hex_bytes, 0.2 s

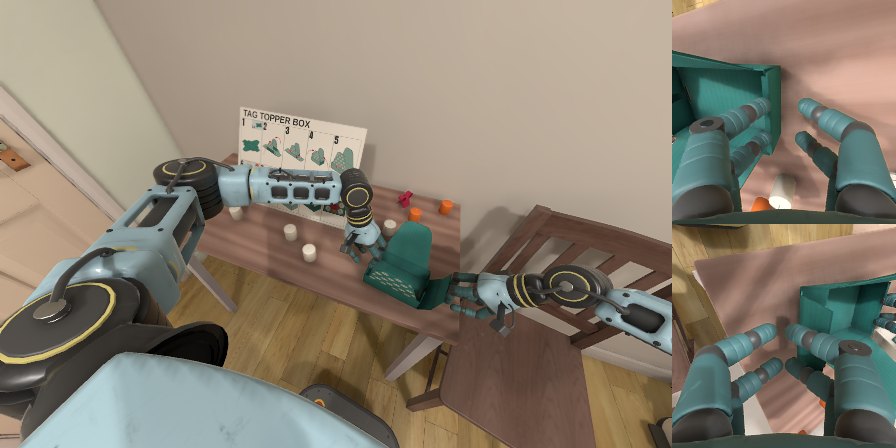R 279 515 228, -48 83 28, -72 -56 42, 6, tips 19 -14 128, 19 9 126, -19 8 126, -19 -9 126. L 84 515 344, 20 97 -12, -83 23 50, 24, tips 19 20 131, 19 -20 131, -19 -20 131, -19 19 131. Base. Head 27 48. Camera 567, 0 74 67, 100 0 0

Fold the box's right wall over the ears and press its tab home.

8048448187B5807803C018007C08158008658218008A782F800799821800800800800800800CB0800800800800800800800800800800800800800800800800800
